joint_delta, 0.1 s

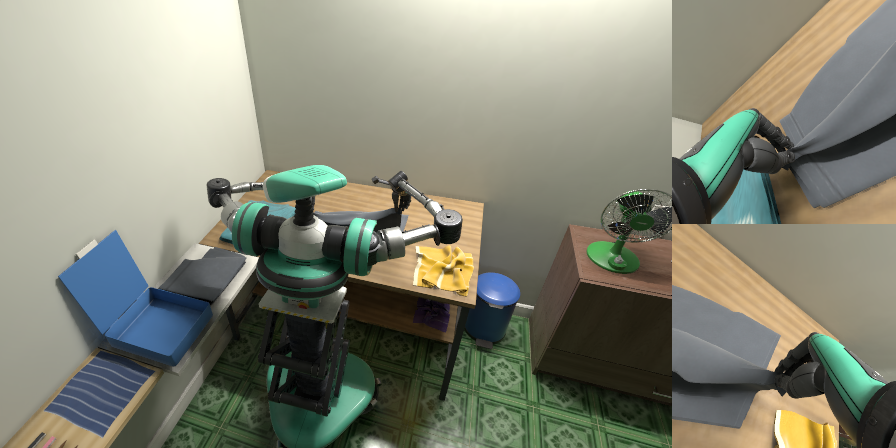R joints 111 65 -99 111 70 -71 55, 537 -255 182, -8 0 -100, 99 -10 -8, 0, tips 15 40 124, 20 52 126, 4 51 125, -12 47 122, -28 49 110. L joints 100 56 -99 115 60 -66 62, 518 164 106, -8 1 -100, -99 8 8, 1, tips 16 -38 125, 22 -53 127, 5 -54 126, -13 -47 122, -28 -49 109. Torso joints 231. Base. Camera -940 -427 1238, 75 24 -61, 28 -96 -3

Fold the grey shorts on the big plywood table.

R478480495464485527496500t506535482i499479490m501491495r500500500l500501500 L490488498480492512498499t504462479i496524489m500511494r500501500l500500500 B500500500
